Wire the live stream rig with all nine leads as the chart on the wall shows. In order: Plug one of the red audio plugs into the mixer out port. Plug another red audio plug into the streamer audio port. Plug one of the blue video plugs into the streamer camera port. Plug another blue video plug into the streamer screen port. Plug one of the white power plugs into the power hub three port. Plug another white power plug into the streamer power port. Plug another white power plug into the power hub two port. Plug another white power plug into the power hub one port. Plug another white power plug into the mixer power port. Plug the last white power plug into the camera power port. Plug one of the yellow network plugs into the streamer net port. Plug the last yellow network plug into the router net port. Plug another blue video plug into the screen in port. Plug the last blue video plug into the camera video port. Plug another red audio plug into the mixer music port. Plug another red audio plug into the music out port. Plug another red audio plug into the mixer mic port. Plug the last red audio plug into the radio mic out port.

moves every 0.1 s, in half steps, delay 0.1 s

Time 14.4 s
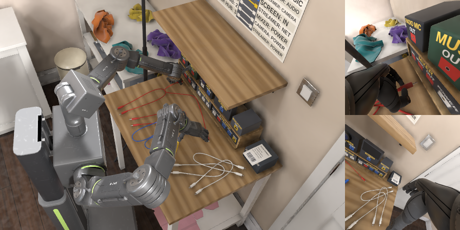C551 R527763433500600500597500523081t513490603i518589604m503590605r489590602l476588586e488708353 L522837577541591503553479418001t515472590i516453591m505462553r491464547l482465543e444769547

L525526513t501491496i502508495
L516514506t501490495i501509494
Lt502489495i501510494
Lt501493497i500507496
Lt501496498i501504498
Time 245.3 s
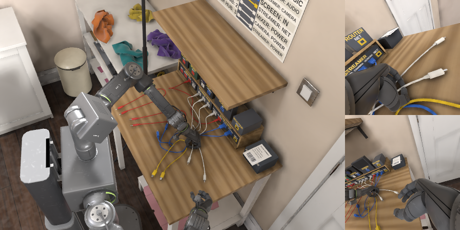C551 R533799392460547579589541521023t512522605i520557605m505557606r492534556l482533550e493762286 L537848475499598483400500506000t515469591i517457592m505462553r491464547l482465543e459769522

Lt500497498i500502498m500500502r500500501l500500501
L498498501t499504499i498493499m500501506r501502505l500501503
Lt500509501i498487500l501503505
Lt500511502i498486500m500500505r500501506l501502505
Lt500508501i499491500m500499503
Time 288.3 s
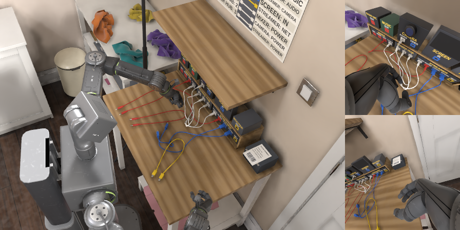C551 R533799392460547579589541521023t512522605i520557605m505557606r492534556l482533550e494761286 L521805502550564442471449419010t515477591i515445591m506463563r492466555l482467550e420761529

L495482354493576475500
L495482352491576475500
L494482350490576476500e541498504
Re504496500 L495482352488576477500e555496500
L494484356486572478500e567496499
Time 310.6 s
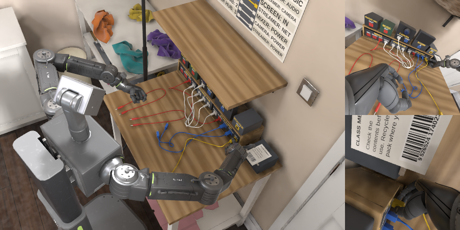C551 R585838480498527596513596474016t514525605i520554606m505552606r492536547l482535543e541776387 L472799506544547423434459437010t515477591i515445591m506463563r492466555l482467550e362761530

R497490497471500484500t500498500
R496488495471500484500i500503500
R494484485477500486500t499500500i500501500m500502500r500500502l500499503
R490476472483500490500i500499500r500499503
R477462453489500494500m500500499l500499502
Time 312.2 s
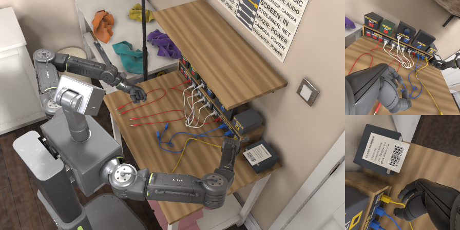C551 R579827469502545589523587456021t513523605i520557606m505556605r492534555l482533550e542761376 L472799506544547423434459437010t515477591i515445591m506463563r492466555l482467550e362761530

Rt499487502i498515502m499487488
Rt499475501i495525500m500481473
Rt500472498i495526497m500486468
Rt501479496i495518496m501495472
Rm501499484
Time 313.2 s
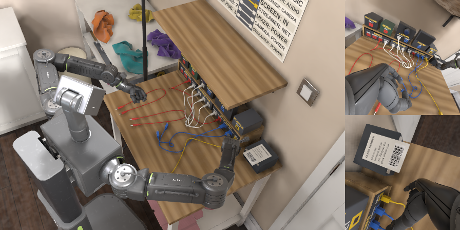C551 R579827469502545589524586455053t513496604i513585605m505537562r492534555l482533550e542761377 L472799506544547423434459437010t515477591i515445591m506463563r492466555l482467550e362761530

R485518506489504490500t500514487i500488491
R481526511485506485500t500511489i500488487
R483532516482506484500t500510493i500490490
R490534522482506484500t500510498i500490495e501544537 Le503500503
R503534527486506489500t501511500i501490499e497558534
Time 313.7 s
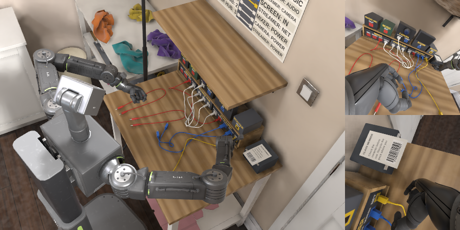C551 R576832471509553584529579447024t513515591i513566592m505537562r492534555l482533550e543761382 L472799506544547423434459437010t515477591i515445591m506463563r492466555l482467550e363761530

R514532527492504492500t501505500i501496500
R518524522t500500499i500498499m500500499r500500499l500500499
R514516518t499494500i500498500m500500501r500499500l501500500
R509508511t500499500i501495500m500500501l501500500
Rt500503500i500496500r500500501l500500501
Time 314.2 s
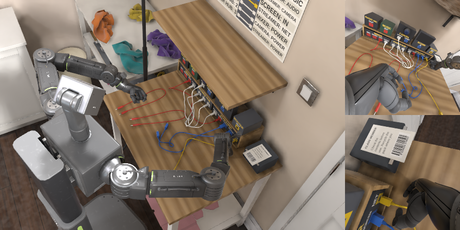C551 R579837476512556582531577443018t513517591i514559592m505536563r492533555l483533550e542769387 L472799506544547423434459437010t515477591i515445591m506463563r492466555l482467550e363760530

hold
Rt500501500i500499500m500500499
Rt500502499i500496499m500500498r500500498l500500499
Rt500501500i500500501m500500499r500500499
Rt500502499i500498499
Rt501501500i500502500m500500501r500500501
Ri500501500l500500501
R501500502
R503504507
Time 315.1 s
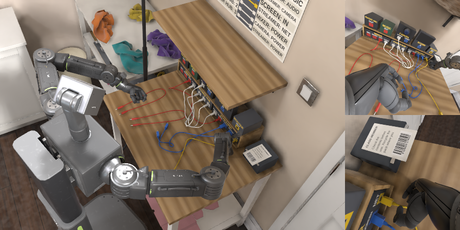C551 R579837476512556582531577444011t514523590i515556591m505536562r492534556l482533550e542769388 L472799506544547423434459437010t515477591i515445591m506463563r492466555l482467550e363760530

R505508515
R507510521500502500500
R505510522
R505508517
R503504512
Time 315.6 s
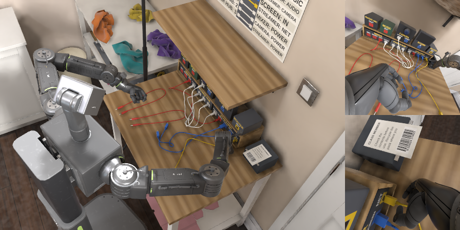C551 R581839479512556582530576443011t515523590i514556592m505536562r492534556l482533550e542771393 L472799506544547423434459437010t515477591i515445591m506463563r492466555l482467550e363760530

hold
hold
hold
hold
Rt500504500i501495500
hold
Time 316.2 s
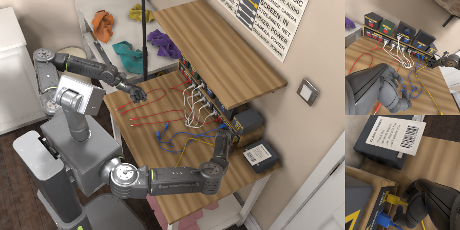C551 R581840481513556582530576443010t515523590i515555592m505536562r492534556l482533550e541771394 L472799506544547423434459437010t515477591i515445591m506463563r492466555l482467550e363760530

Rt500504500i500495500
Ri500495500
Rt500502500i500495500
Ri501495500
Rt500502500i501495500
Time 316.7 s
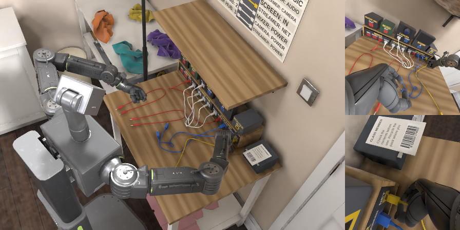C551 R581840481513556582530576443002t515528590i515547592m505536562r492534556l482533550e541771394 L472799506544547423434459437010t515477591i515445591m506463563r492466555l482467550e363760530

Rt500503500i501495499
Rt500504500i500498499
Rt500502499i500497498
Rt500507497i501493496m500500498r500500498l500500498
Rt501510494i502489493m500500497l501500498
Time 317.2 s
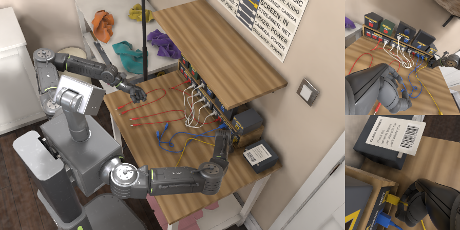C551 R581840481513556582530576443000t515530590i516545592m505536562r492534555l482533550e541771394 L472799506544547423434459437010t515477591i515445591m506463563r492466555l482467550e363760530

Rt502512494i503488493r500500497
Rm500500497l501500498
Rt501510495i502490494r500500498
Rt501507497i502493496m500500497r500500498l500500498
Rt500506497r500500498l500500498
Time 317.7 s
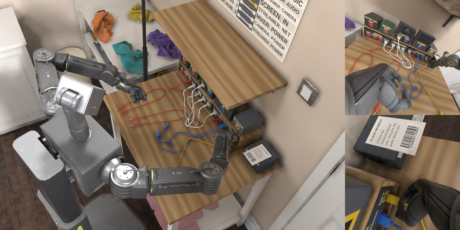C551 R581840481512556582530576443000t515530590i517544592m506537557r492534552l483533547e541771394 L472799506544547423434459437010t515477591i515445591m506463563r492466555l482467550e363760530

Rt500506497m500500497r500500498
Rt499508496i497492495r500500498l500500498
Rt500509496i496492495m500500498r500500498
Rt501511495i497491494m500501498l500501498
R504494505t502511494i498489493r500501498
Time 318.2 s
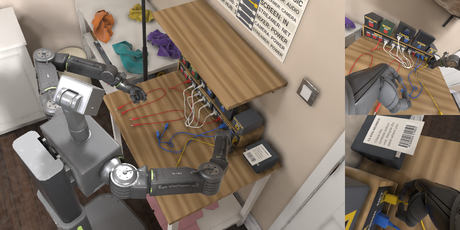C551 R581840480513556582530576443000t514531590i518544592m506537554r492533549l482533544e541771393 L472799506544547423434459437010t515477591i515445591m506463563r492466555l482467550e363760530

Rt502511494i500488492
R502498504l500501499
R503498503r499501499
R504498505
R507498506
R507496506
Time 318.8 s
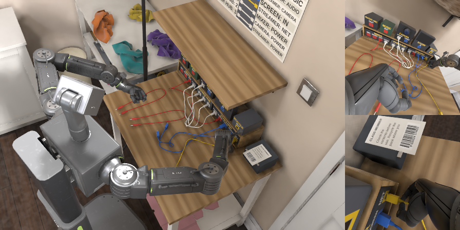C551 R581840481513556582530576443000t513532589i516544591m506538553r491535547l482535543e541771394 L472799506544547423433459437010t515477591i515445591m506463563r492466555l482467550e363760530

R509496507
R509496507
R512496508
R512496508
R512496508
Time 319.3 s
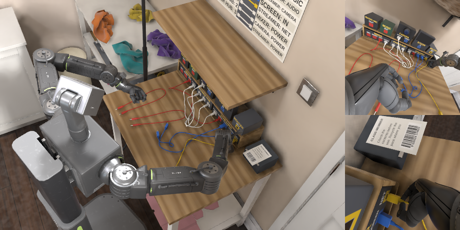C551 R582840481513556582530576443000t513532588i516544591m506538553r491535547l482535543e541772395 L472799506544547423433459437010t515477591i515445591m506463563r492466555l482467550e363760530

R512496508
R512496508
R512496508
R512496508
R510496509
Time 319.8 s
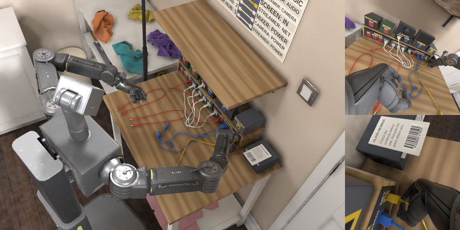C551 R583840482513556582530576443000t513532588i516544591m506538553r491535547l482535543e541772396 L472799506544547423433459437010t515477591i515445591m506463563r492466555l482467550e363760530

R510496509
R500500500500500500500
hold
R500500500
hold
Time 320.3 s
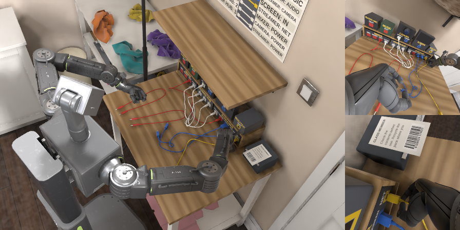C551 R583840482513556582530576443000t513532588i516544591m506538553r491535547l482535543e541772396 L472799506544547423434459437010t515477591i515445591m506463563r492466555l482467550e363760530

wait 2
R502496504502498499500
R502494504
R500494504
R500496504
R502498504
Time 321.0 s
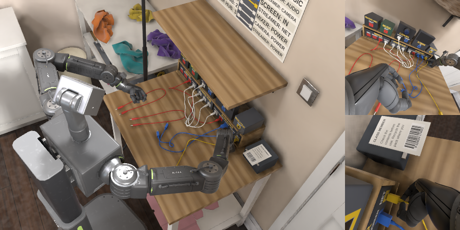C551 R583840482513555582531577444000t513532588i516544591m506538553r491535547l482535543e541772396 L472799506544547423434459437010t515477591i515445591m506463563r492466555l482467550e363760530

R502500504
hold
R503498503
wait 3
R503496503
hold
R504496505
R505496507
R505498507
R507500506
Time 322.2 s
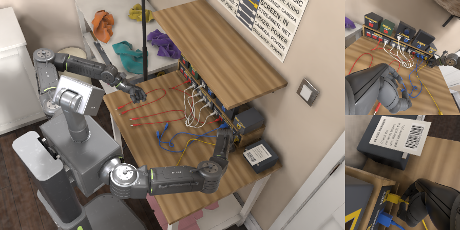C551 R583840482513556582531577443000t513532588i516544591m506538553r491535547l482535543e541772396 L472799506544547423433459437010t515477591i515445591m506463563r492466555l482467550e363760530

R507498506
hold
hold
R501498502
R497496499
R496498500
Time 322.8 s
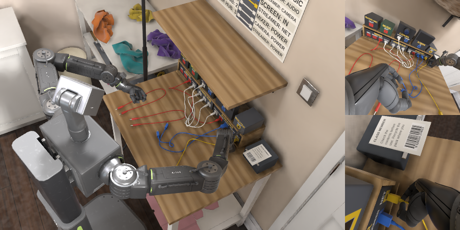C551 R583840482513555582531577444000t513532588i516544591m506538553r491535547l482535543e541772396 L472799506544547423433459437010t515477591i515445591m506463563r492466555l482467550e363760530

hold
hold
hold
R497498499
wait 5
Rt503510496r500501500
hold
hold
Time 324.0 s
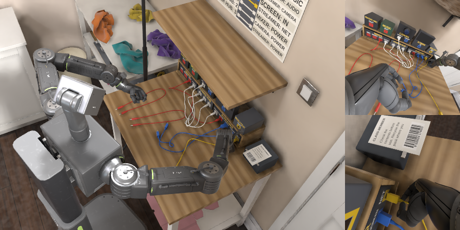C551 R583840482512555582531577444000t513532589i516544591m506538553r491536547l482535543e541772395 L472799506544547423434459437010t515477591i515445591m506463563r492466555l482467550e363760530

Rt503508497i502490494m500500501l500500501
Rt502502499i500498497m500500502r500500503l501498502
Rt502496501i499506500m500499505r500497505l500499504
Rt502494501i499508500m500499508r500499505l500499506
Rt501494502i499508501
Rr500500502
Rt500499501i500501500m500500502r500500502
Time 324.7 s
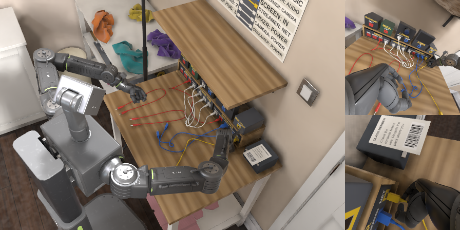C551 R582840482512555582531577444006t515526590i515553592m506536561r491534553l482533549e541772395 L472799506544547423434459437010t515477591i515445591m506463563r492466555l482467550e363760530

hold
R498496494r500500502
R497492488
R491482475
R481470462
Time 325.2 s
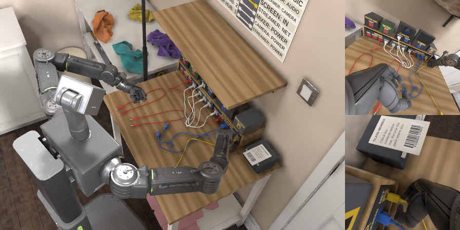C551 R582839481512555582531577444006t515526591i515553592m506536562r492534555l482533550e541771393 L472799506544547423434459438010t515477591i515445591m506463563r492466555l482467550e363760530

R464458448
R445448439e504488413
R429442437e494530400
R419436439e482570403
R429440446e477580421
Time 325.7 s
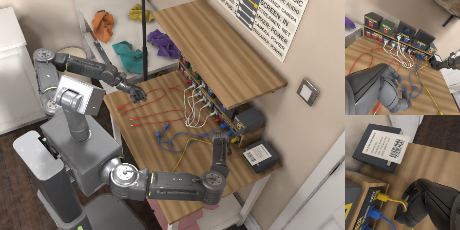C551 R573831472512555582531577444006t515526591i515553592m506536562r492534555l482533550e542773377 L472799506544547423433459438010t515477591i515445591m506463563r492466555l482467550e363760530

R446450456e475572443
R465466469e482550469
hold
R491492493500500500500
R497496497
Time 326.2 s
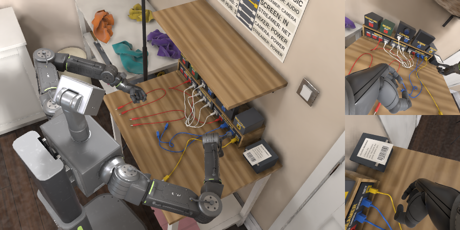C551 R564824465513556582531577444006t515526591i515553592m506536562r492534555l482533550e538782369 L472799506544547423434459438010t515477591i515445591m506463563r492466555l482467550e363760530

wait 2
Rt500499500i500501500
R499500498t500496500i500504500
R501502497500498500500
R510510502
R523520508500496500500
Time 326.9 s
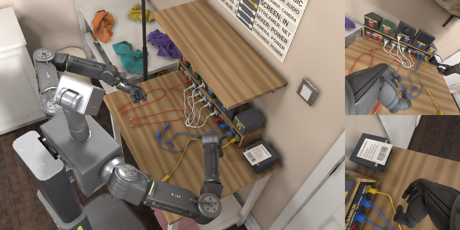C551 R564824465512556582531577444011t515523591i515556592m506536562r492534555l482533550e538782369 L472799506544547423434459437010t515477591i515445591m506463563r492466555l482467550e363760530

R544532520
R559542531
R567548539500498500500
R567548543
R559542540
